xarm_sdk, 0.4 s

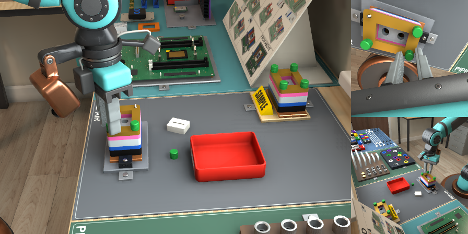R 508 224 82, 0 0 -100, 81 -59 0, 22. Camera 851 -328 506, -31 78 -55, 94 35 -3
arm.set_servo_cartesian([508.4, 224.2, 81.8, 179.8, 0.1, 54.0])
arm.set_gripper_position(168)

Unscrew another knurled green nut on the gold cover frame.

arm.set_servo_cartesian([508.4, 224.2, 81.7, 180.0, 0.1, 94.3])
arm.set_gripper_position(0)
